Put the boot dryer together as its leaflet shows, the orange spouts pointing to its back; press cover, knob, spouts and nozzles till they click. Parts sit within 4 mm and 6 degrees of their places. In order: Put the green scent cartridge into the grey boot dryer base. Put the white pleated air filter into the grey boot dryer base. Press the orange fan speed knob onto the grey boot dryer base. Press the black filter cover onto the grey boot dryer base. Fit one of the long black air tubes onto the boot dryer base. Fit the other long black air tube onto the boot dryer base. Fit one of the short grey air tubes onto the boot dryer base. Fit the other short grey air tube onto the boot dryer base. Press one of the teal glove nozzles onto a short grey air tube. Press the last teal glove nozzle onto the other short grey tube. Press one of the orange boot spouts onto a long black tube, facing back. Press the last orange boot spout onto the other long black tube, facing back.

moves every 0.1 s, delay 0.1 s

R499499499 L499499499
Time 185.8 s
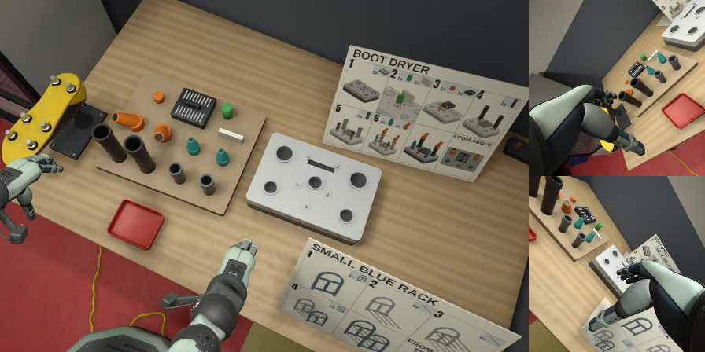C569 R488717281500600499532501595081t513490603i518589604m503590605r489590602e458623208 L399699315499600499469499405081t513510603i518411604m503411605r489410602e334624260

R500495502500499500500
R501488508500498500500
R504478515500496500500
R506470521500494500500
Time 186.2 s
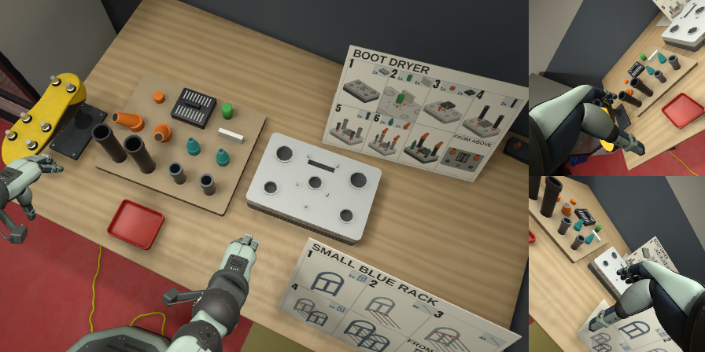C569 R489714284500600499530501595081t513490603i518589604m503590605r489590602e458623208 L399699315499600499469499405081t513510603i518411604m503411605r489410602e334624260

R508464526500493500500
R508462529501492500500
R508463529501492499500
R508466527500492499500
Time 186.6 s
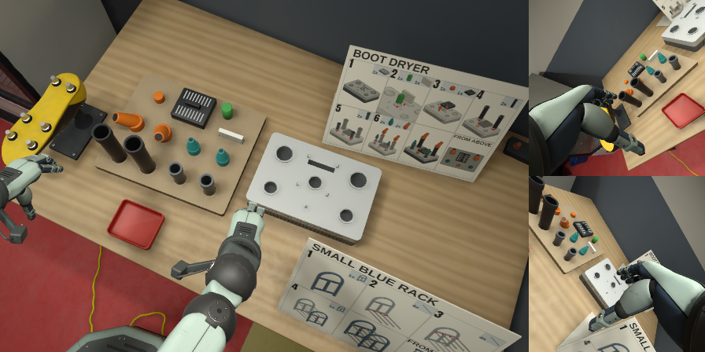C569 R493699295500600500519500598081t513490603i518589604m503590605r489590602e459623211 L399699315499600499469499405081t513510603i518411604m503411605r489410602e334624260

R507474523500493500500
R505484517501495500500
R502493509
R500497503
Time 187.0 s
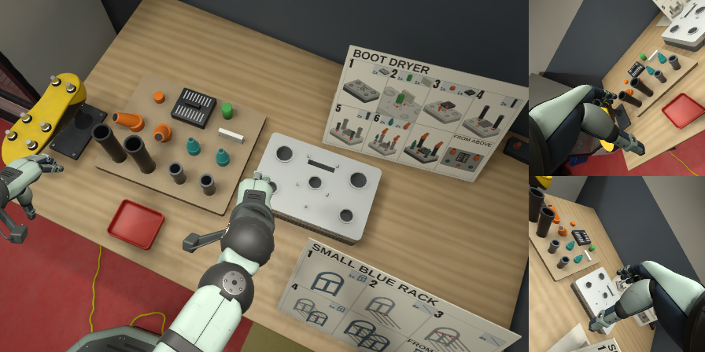C569 R496690305500600500511500599081t513490603i518589604m503590605r489590602e462626216 L399699315499600499469499405081t513510603i518411604m503411605r489410602e334624260

R499499500500500500500
hold
R498499499
B502498500
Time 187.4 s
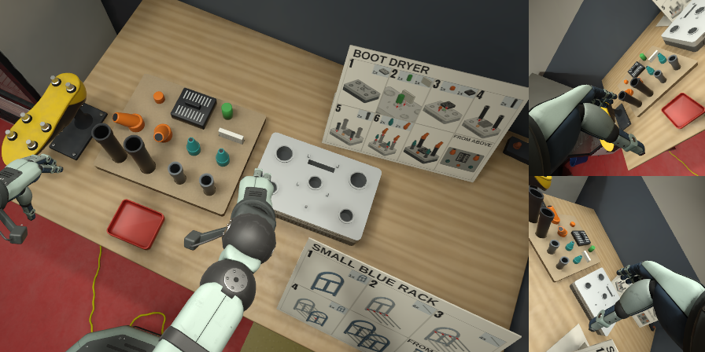C569 R496690305500600500510500599081t513490603i518589604m503590605r489590602e462627217 L399699315499600499469499405081t513510603i518411604m503411605r489410602e334624260

B506493498
B512486496
B518478495
B524471494
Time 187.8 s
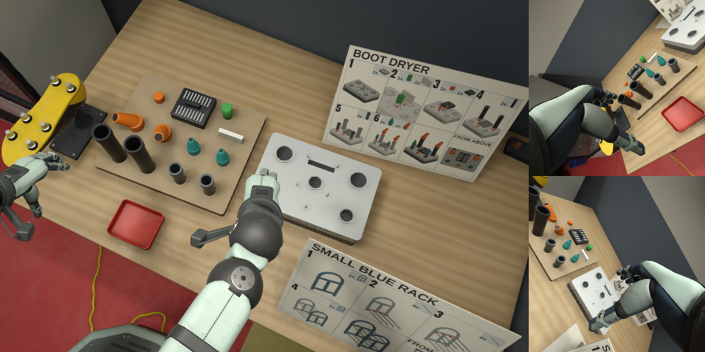C569 R501689306501600500511500599081t513490603i518589604m503590605r489590602e466627218 L404699317499600499468499405081t513510603i518411604m503411605r489410602e338624262

B529465492
L502500499 B533460490
B537455489
B540451489
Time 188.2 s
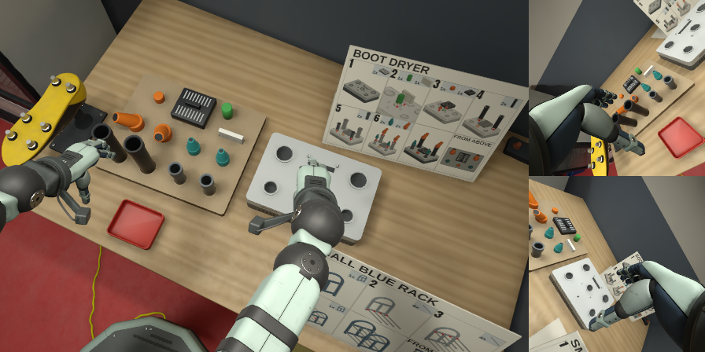C569 R523690310500600499514500599081t513490603i518589604m503590605r489590602e483627223 L427700324499600499465499406081t513510603i518411604m503411605r489410602e357624270

B543448488
R501500499 B544446487
B545446487
B544446488
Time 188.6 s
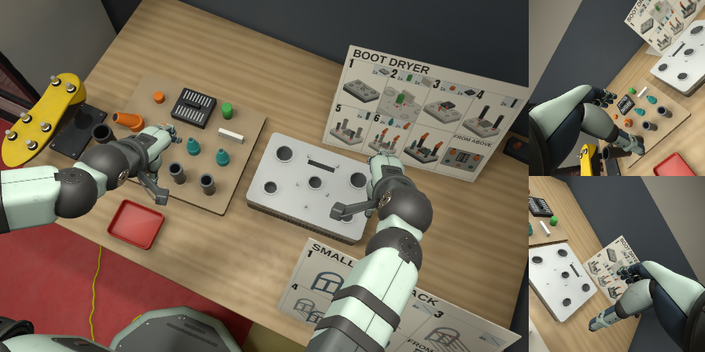C569 R555690315500600500517500598081t513490603i518589604m503590605r489590602e511627229 L459699332499600499462499407081t513510603i518411604m503411605r489410602e386624280

B544447488
B541449488
B539453488
B536457490
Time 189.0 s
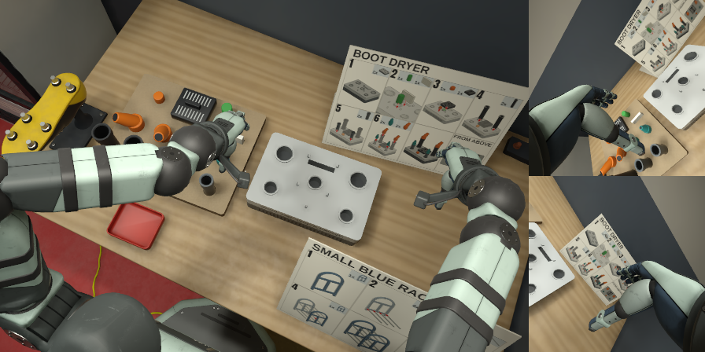C569 R586690319500600500521500598081t513490603i518589604m503590605r489590602e539627234 L491699339499600499459499409081t513510603i518411604m503411605r489410602e417624290

L497499499 B532462491
B527467492
B522474494
B516481496
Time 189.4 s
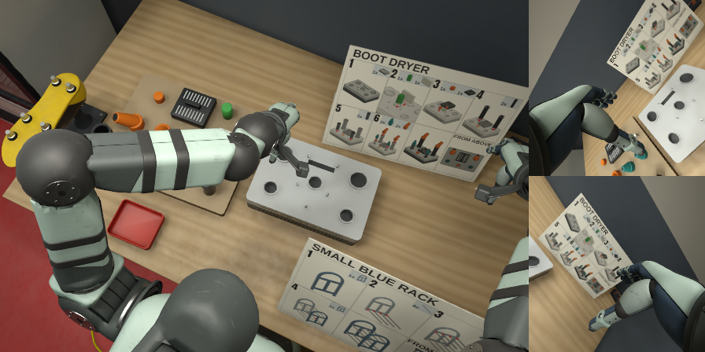C569 R609690321500600500523500597081t513490603i518589604m503590605r489590602e560626237 L514699343499600499456499410081t513510603i518411604m503411605r489410602e439624296

B510488497
hold
hold
hold
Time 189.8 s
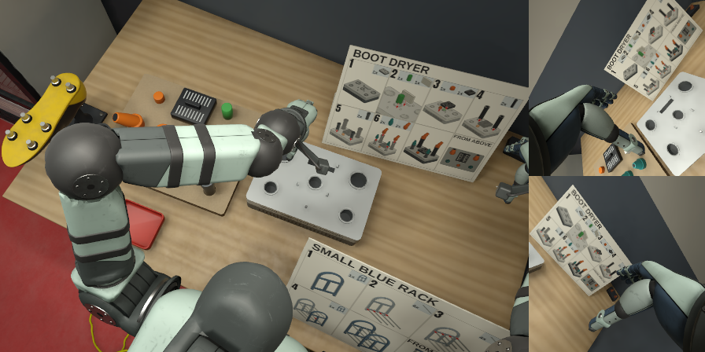C569 R615690321500600500524500597081t513490603i518589604m503590605r489590602e568626238 L520699344499600500456499410081t513510603i518411604m503411605r489410602e447624299

hold
Li501500500r500507501
Lm501500500r500532497
Li502500500m502500500r501553476
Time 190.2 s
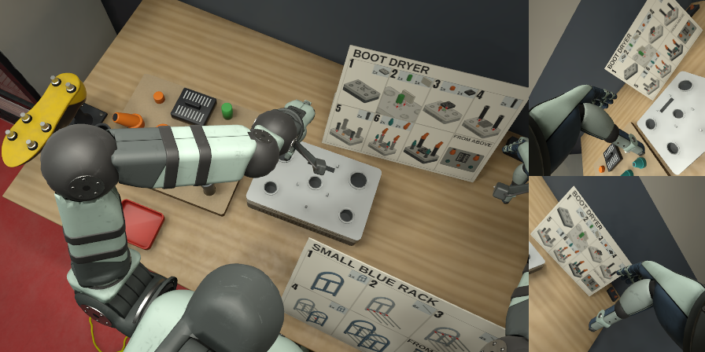C569 R614690321500600500524500597081t513490603i518589604m503590605r489590602e568627238 L519699344499600499456499410081t513510603i518411604m503411605r489414603e447624299

Lr502548460
Lr502525458
Lr501506474
Lr501499490
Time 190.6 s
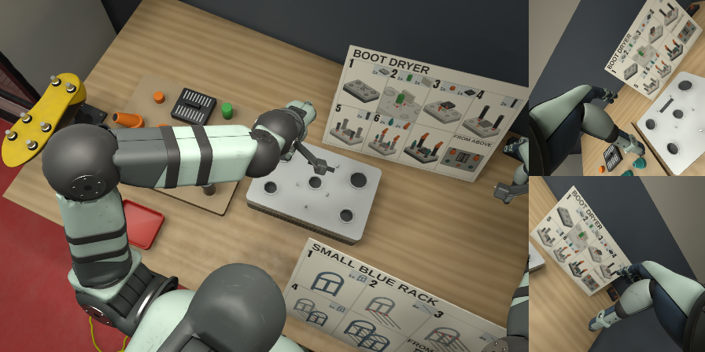C569 R614689321500600500524500597081t513490603i518589604m503590605r489590602e568627238 L519699344499600500456499410081t513510603i520411604m505411605r491467562e447624299

Lr500500496
L496503503t500497501i500504501m500503500
L491508508t500496501i500505501m500502500
L485515517500501500500t500482504i500511503m500509501r500500498
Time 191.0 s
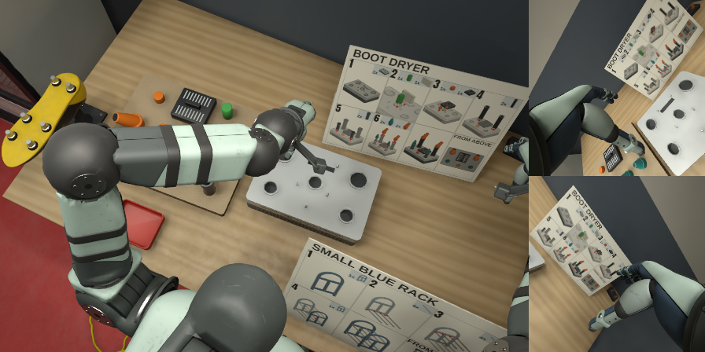C569 R614690321500600500524500597081t513490603i518589604m503590605r489590602e568627238 L519700345499600500456499410081t513509604i520413605m505412605r492466556e447624299

L479523525500502500500t500499500i500501500m500502500r500499500
L475528530500502499500t500501500m500502500r500500501
L473530533500502499500r500500501
L473531533501503500500
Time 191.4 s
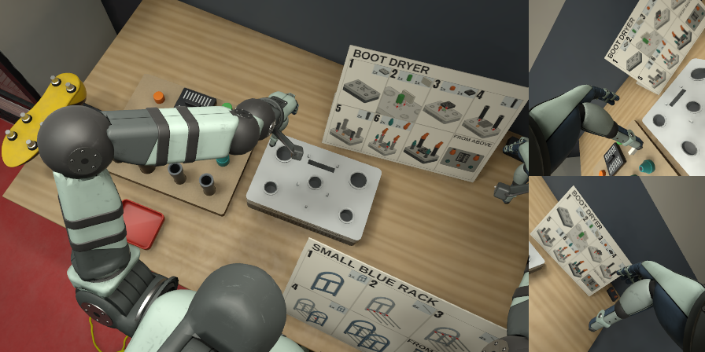C569 R614690321500600500524500597081t513490603i518589604m503590605r489590602e568627238 L510710356499600499453499412076t513505605i520417606m505416606r492466556e443628307

L474531533
L474531532500502500500
L473531532500502499500
L473531533501502499500
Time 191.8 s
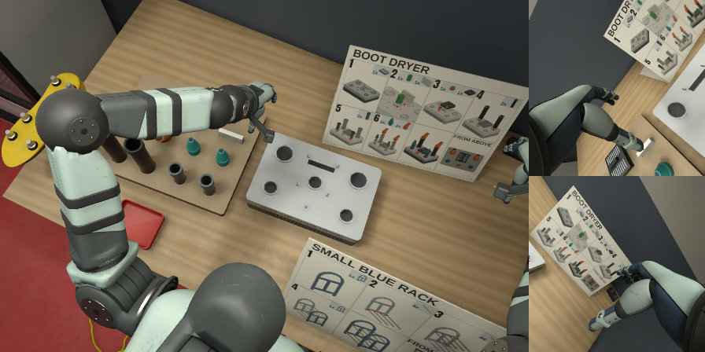C569 R614689321500600500524500597081t513490603i518589604m503590605r489590602e568627238 L499724371499600499450499413078t513506605i520415605m505416605r492466556e437635318

L474531533501502500500
L474531532500502500500
L474532531500502500500
L475532530501502499500
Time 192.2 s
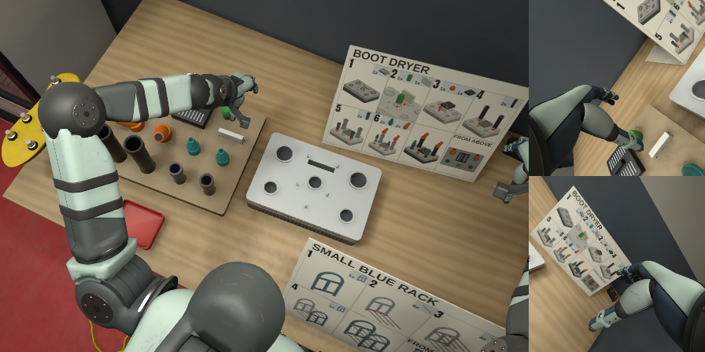C569 R614689321500600500524500597081t513490603i518589604m503590605r489590602e568627238 L488738385500600499448499415078t513506605i520415605m505416605r492466556e431645327

L477531528501502499500
L481527523500502500500
L488520515
L494511507e498514507
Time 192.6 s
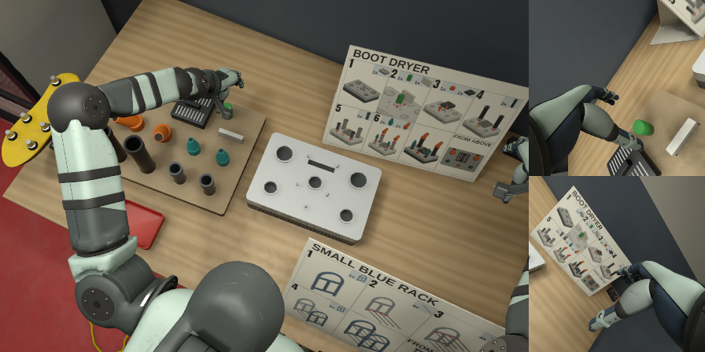C569 R614689321500600500524500597081t513490603i518589604m503590605r489590602e568627238 L480751396500600499445499417078t513506605i520415605m505416605r492466556e429656334

L498504501e497508503
Le500503501
hold
hold
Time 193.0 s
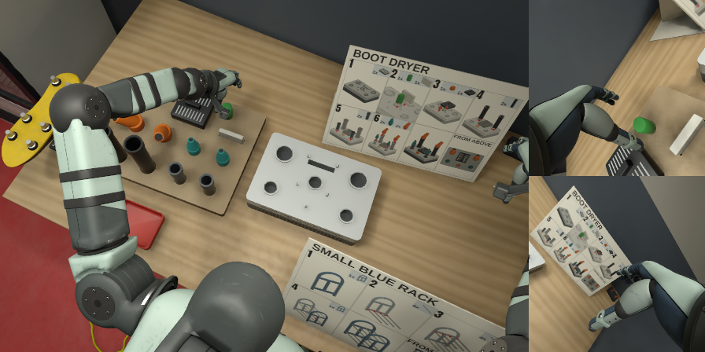C569 R614689321500600500524500597081t513490603i518589604m503590605r489590602e568627238 L479753397500600500445500417078t513506605i520415605m505416605r492466556e428660335

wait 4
L500498498
hold
hold
hold
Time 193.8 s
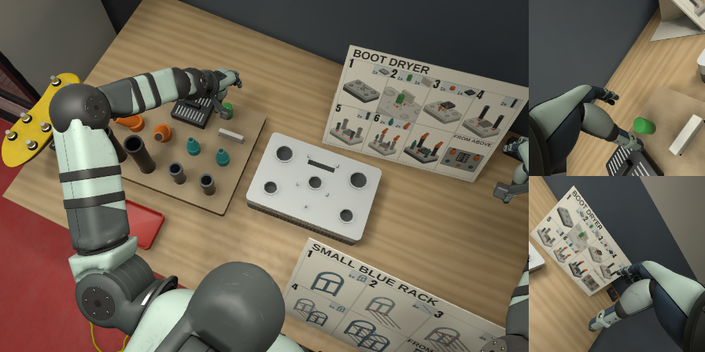C569 R614689321500600500524500597081t513490603i518589604m503590605r489590602e568627238 L479752397500600500445500417078t513506605i520415605m505416605r492466556e428660335

L499505498t500497500i500504500m500503500
L498510497t500493500i500508500m500506500
L497515496t500491500i500510500m500510500
L497517496t500490500i500510500m500511500
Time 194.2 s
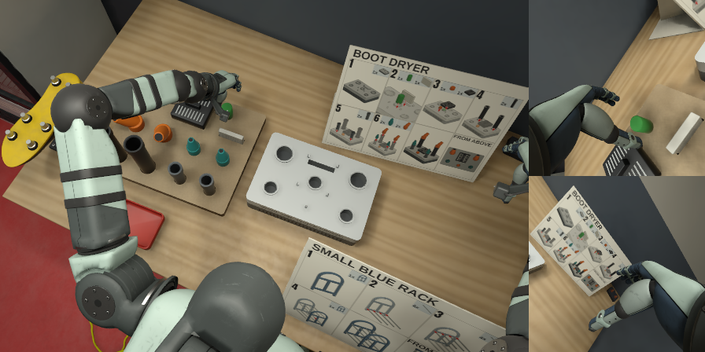C569 R614689321500600500524500597081t513490603i518589604m503590605r489590602e568627238 L479755397500600500445500417069t513502605i520421605m505420605r492466556e428661335

L498519496t500490500i500505500m500511500
L499518498t500496500i500505500m500505500
L499515499t500497500i500504500m500504500
L499512499t500501500i500501500m500501500
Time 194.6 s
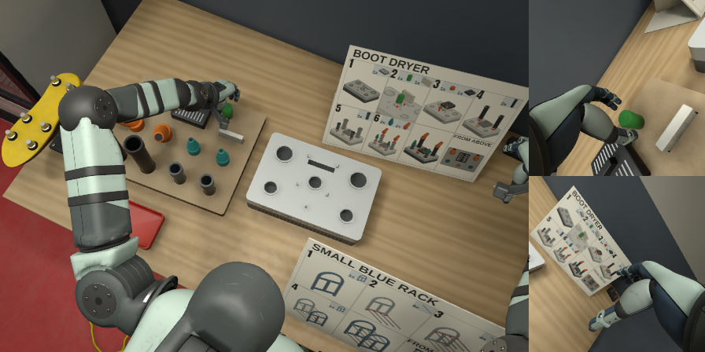C569 R614689321500600500524500597081t513490603i518589604m503590605r489590602e568627238 L478763396500600500445500417050t513492605i520429605m505430606r492466556e428665337

L500507499t500492499i500504500m500505499r500500499
L500502499t500501500i500501500m500501500r500500499
Lt500498500r500501500
Lm500498500r500500501
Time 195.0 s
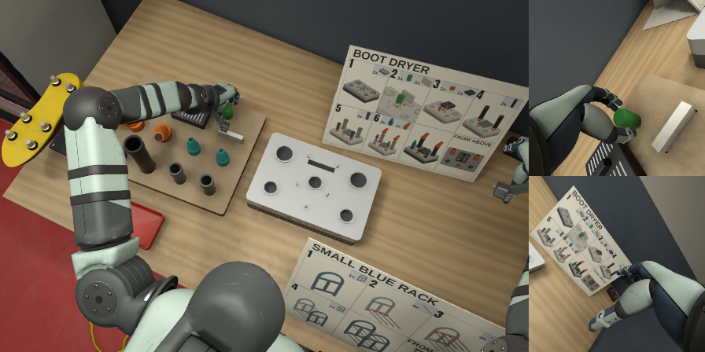C569 R614689321500600500524500597081t513490603i518589604m503590605r489590602e568627238 L478766396500600500445500417044t513490605i520432605m505433605r492466555e429667338

Lt500498500i500502500m500502500
Lt500495500i500505500m500506500
Lt500492500i500509500m500510500
Lt500489500i500511500m500505500
Lt500495500i500505500m500505500
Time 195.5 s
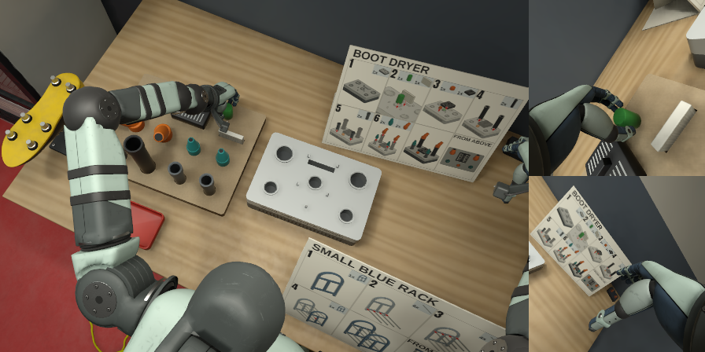C569 R614689321500600500524500597081t513490603i518589604m503590605r489590602e568627238 L478766396500600500445500417033t513485605i520438605m505439605r492466556e429667338

Lt500496500i500504500m500504500
Lt500495498i500503499m500503499r500500499
Lt501480494i499510497m500508496r500500498
Lt503472490i498513496m500512495r500500497
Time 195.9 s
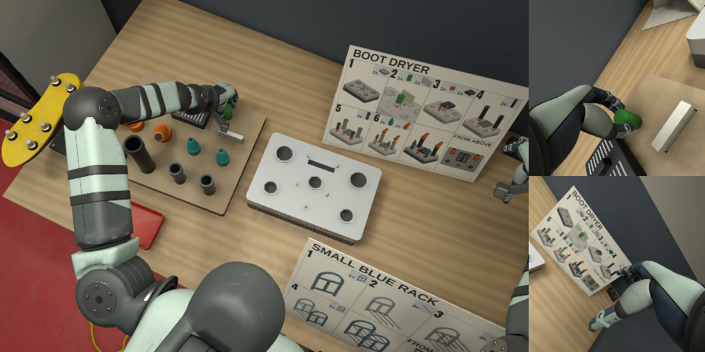C569 R614689321500600500524500597081t513490603i518589604m503590605r489590602e568627238 L478766396500600500445500417025t513480604i520444605m505442605r492466556e429667338

Lt502474491
Lt502480494i499510498m500510497r500500498
Lt502482495r500500498
Lt501483495i499509498m499509497r500500498
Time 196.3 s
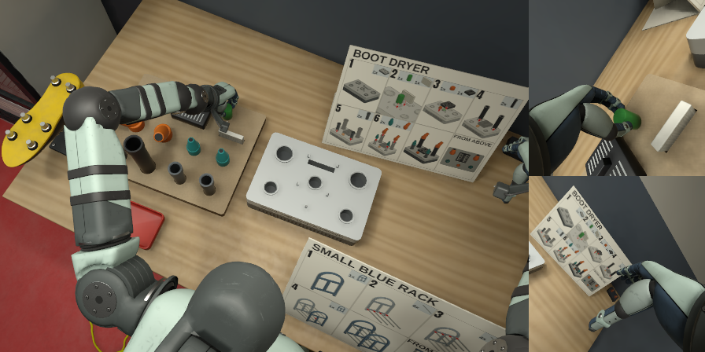C569 R614689321500600500524500597081t513490603i518589604m503590605r489590602e568627238 L478766396500600500445500417023t513478604i520444605m505442605r492466553e429667338

L500497499t501487497i499506498m499507498r500500498
L500490498t501489497i499505498m500505498r500500498
L502480497t501491498i499504499r500500498
L508470491501501500500t501492498m500504499r500500498
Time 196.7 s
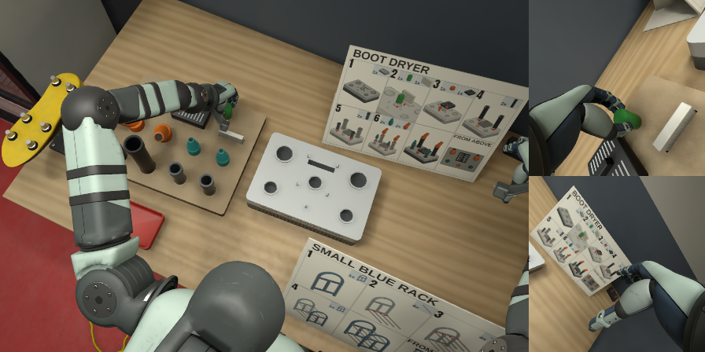C569 R614689321500600500524500597081t513490603i518589604m503590605r489590602e568627238 L478764396500600500445500417023t513479604i520444605m505442605r492466550e429666338

L516464484501503500500t501490498i499505499m500505499r500499498
L525464476500504500500t501489497i499506498m500506498
L530468471500504500500
L533473469500504500500r500499499
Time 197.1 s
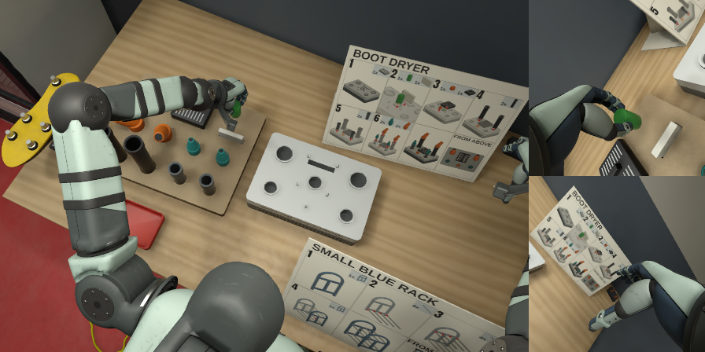C569 R614689321500600500524500597081t513490603i518589604m503590605r489590602e568627238 L486750388500600500441500419023t513479604i520444605m505442605r492465548e429656333

L535477468500504500500t501488497m500506498
L536481466499505500500t501485496i499507498m500507498e518486492
L536483465499505500500t501484496r500499499e520488493
L537486465500505500500
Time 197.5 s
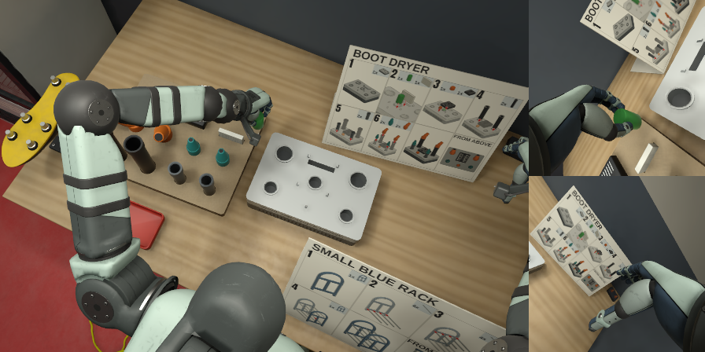C569 R614690321500600500524500597081t513490603i518589604m503590605r489590602e568627238 L501741374500600500436500423023t513479604i520444605m505442605r492464547e435648329

L537488465500505500500m500508497
L537492464500505500500t501485496
L538494463500505500500
L538498464500505500500
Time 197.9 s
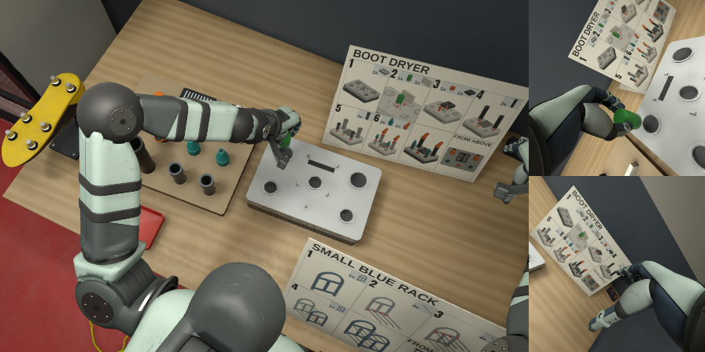C569 R614689321500600500524500597081t513490603i518589604m503590605r489590602e568627238 L517736359500600500431500428023t513479604i520444605m505442605r492464547e446643325

L537503465500505499500t501486497m499507498
L533511469500504499500
L527517474500504500500t501487497i499506499
L517518483
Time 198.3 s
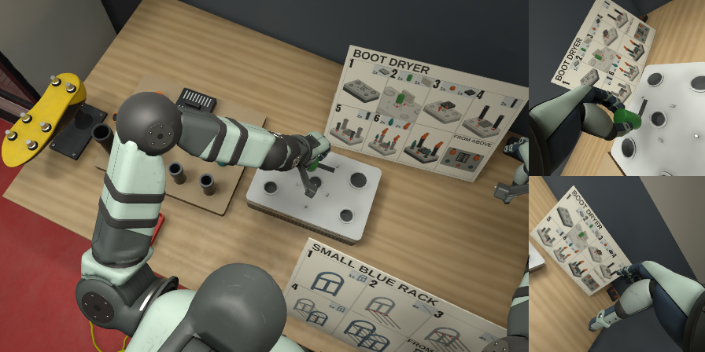C569 R614689321500600500524500597081t513490603i518589604m503590605r489590602e568627238 L532739345500600500426500433023t513479605i520444605m505442605r492464547e460642321

L508516492t500488497m501506498
L501509497t500489497
Lt500490497i499505498m500505498
L498500499
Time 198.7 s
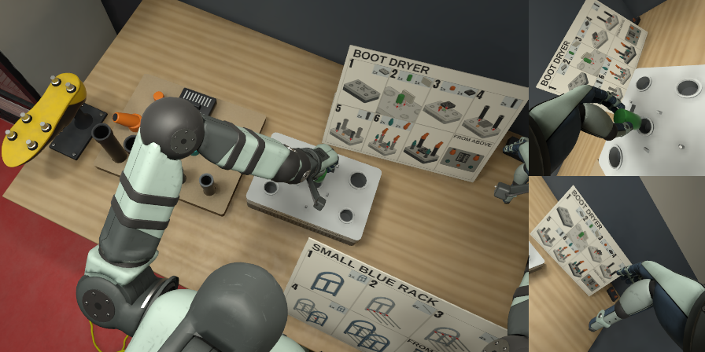C569 R614690321500600500524500597081t513490603i518589604m503590605r489590602e568627238 L536745342500600500425500434023t513479604i520444605m505442605r492464547e468646321

Li500504499
Lt501487497i500505499m500506498
L499499500t501484496i499507499m500507498
Li499508498m500508498
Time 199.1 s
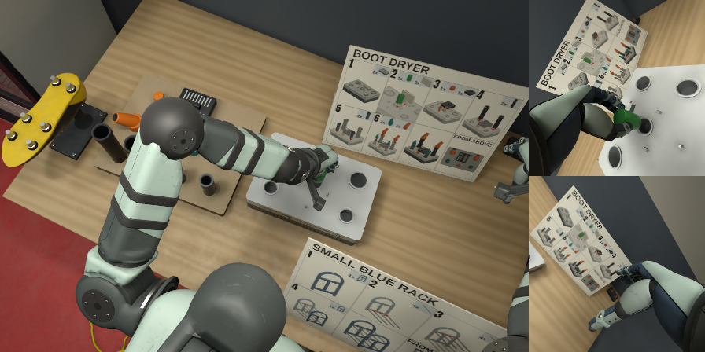C569 R614689321500600500524500597081t513490603i518589604m503590605r489590602e568627238 L536745342500600500425500434023t513479604i520444605m505442605r492464547e468646321

Lt501484496i499509498
L498499500t501485496i499508498
Lt501486496
L498499500t501488497i499506498m500507498
Lt501489497m500506498
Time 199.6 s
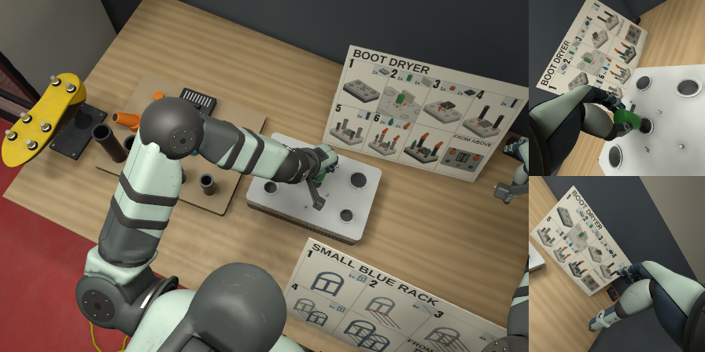C569 R614689321500600500524500597081t513490603i518589604m503590605r489590602e568627238 L536745342500600500425500434023t513479604i520445605m505442605r492464547e468646321

Li499505499
Lt500490498
L498503499t501489498
L497509499501500499500i499506498
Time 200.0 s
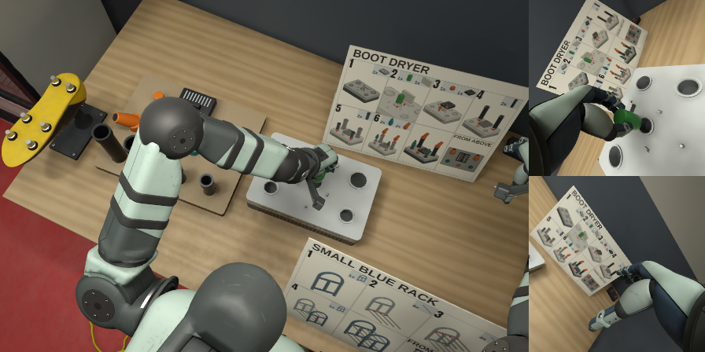C569 R614690321500600500524500597081t513490603i518589604m503590605r489590602e568627238 L536745342500600500425500434023t513479604i520444605m505442605r492464547e467646321

L497514498501500498500e502512508
L497516498502500498500i499505498m501505498e503513509
L497513499t500490498i499504499
L498508500
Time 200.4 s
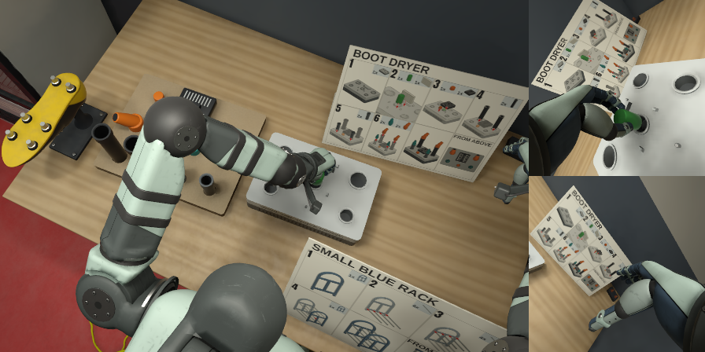C569 R614690321500600500524500597081t513490603i518589604m503590605r489590602e568627238 L535750342502600502425503434023t513480605i520445605m505442605r492464547e468650323

L499506500
L499506499
L498509499
L498513499
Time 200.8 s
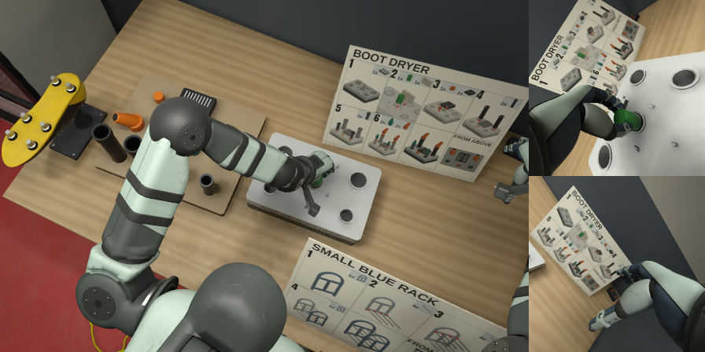C569 R614690321500600500524500597081t513490603i518589604m503590605r489590602e568626238 L535754342502600502425503434024t513480605i520445605m506442605r492464547e470652325

L499516500
L499518500
L498513500
L498506499
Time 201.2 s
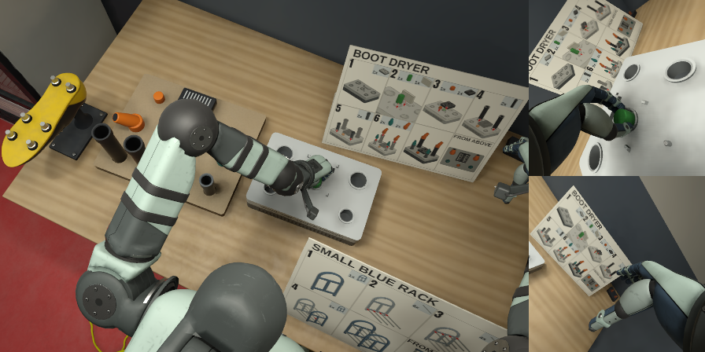C569 R614690321500600500524500597081t513490603i518589604m503590605r489590602e568626238 L535761342502600502425503434024t512480605i520445605m506442605r492464547e472657326

Lt502489497
Lt502487497i499506498m499507498
Lt502485496i499508498m499508497
Lt501492499i500504499m500504499
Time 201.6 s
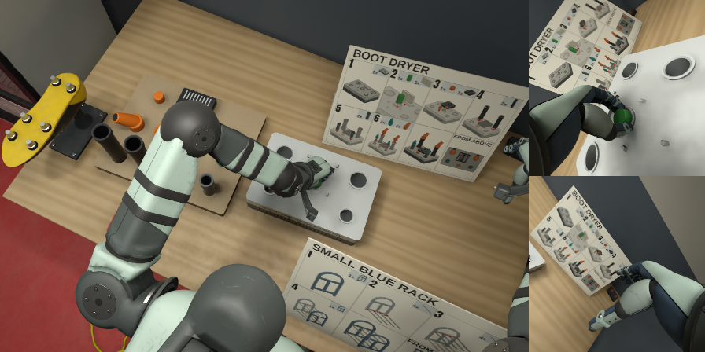C569 R614689321500600500524500597081t513490603i518589604m503590605r489590602e568626238 L535762342502600502425503434023t512479604i520444605m506442605r492464547e473657327

L498501499t499500500i500500501m501500500
L498500499t500501500i500499500m501499500
L498499499t500501500m500499500
Lt500501500i500498500m500499500
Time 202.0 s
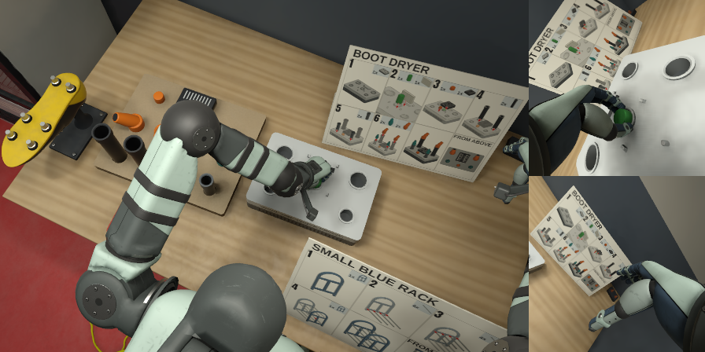C569 R614690321500600500524500597081t513490603i518589604m503590605r489590602e568627238 L535761342502600502425503434025t512480605i520444606m506441605r492464547e472657327

Lt500501500m500499500
Lt500505500i499494500m500495500
Lt500509500i499489500m500490500r500501504
L499495500t500511500i499486500m500489500
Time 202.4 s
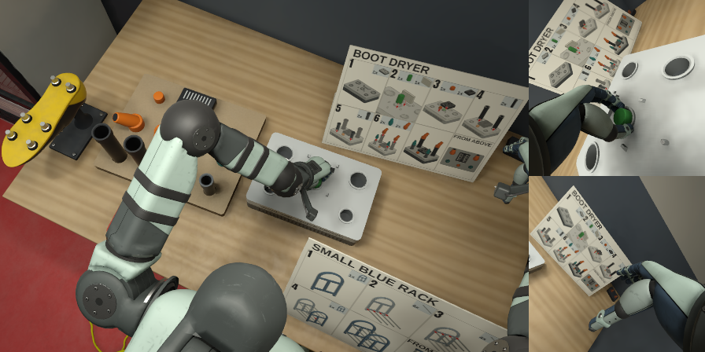C569 R614689321500600500524500597081t513490603i518589604m503590605r489590602e568626238 L535761342502600502425503434032t512483605i520440606m506437605r492464547e472657327

L499488500i500490500r500501504
L496481501i501495500m500497500r500501504
L489478505500498500500i501499500r500501504
L480476512500495500500r500501504
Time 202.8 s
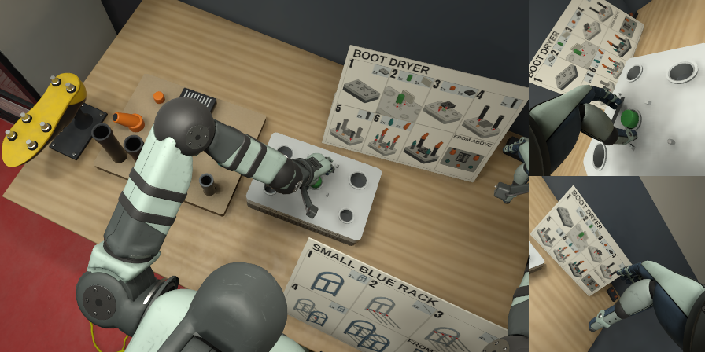C569 R614690321500600500524500597081t513490603i518589604m503590605r489590602e568626238 L534756343502600502425503433051t512492605i520428606m506428605r492465552e471654326

L470475518500493500500
L464476522499492500500
L461478524499491500500
L459480526499491500500
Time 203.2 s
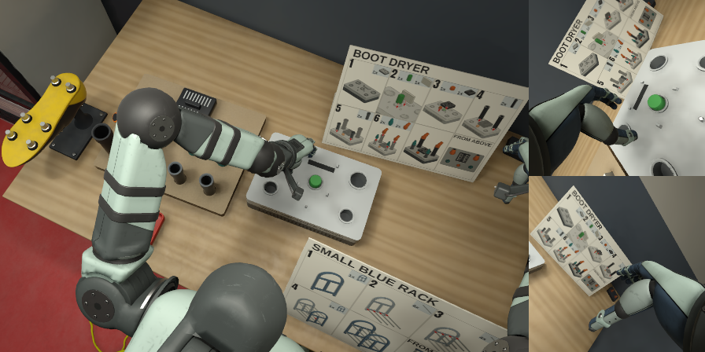C569 R614689321500600500524500597081t513490603i518589604m503590605r489590602e568626238 L521746351502600502433503426052t512493604i520428606m506428605r492466555e459646325

L459483526500491501500
L458487526500490501500e466497501
L458492526499490501500
L458497527499490500500
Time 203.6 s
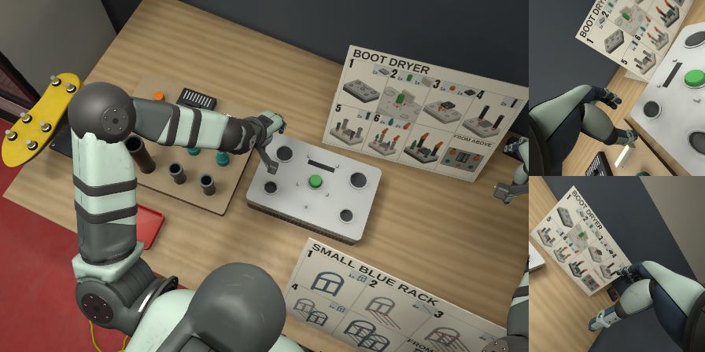C569 R614689321500600500524500597081t513490603i518589604m503590605r489590602e568627238 L504740362501600501444502417052t512493604i520428606m506428605r492466555e443642325

L458503527500490500500
L460513525500490500500
L465524522499491501500
L472533518499493501500
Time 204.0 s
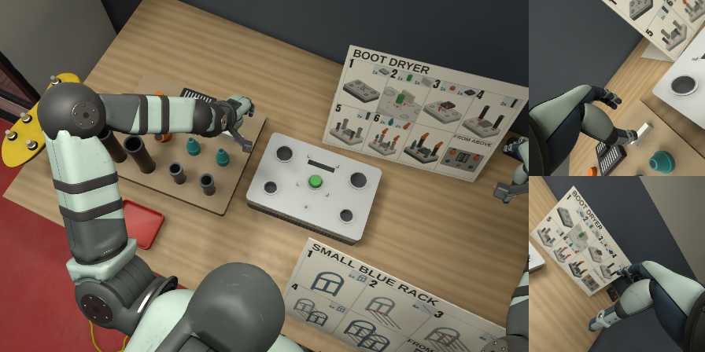C569 R614689321500600500524500597081t513490603i518589604m503590605r489590602e568627238 L487743374501600500457501410052t512493604i520428606m506428605r492466555e432645326

L482538511500496500500
L490535506501498500500
L495526502501499500500
L498515499
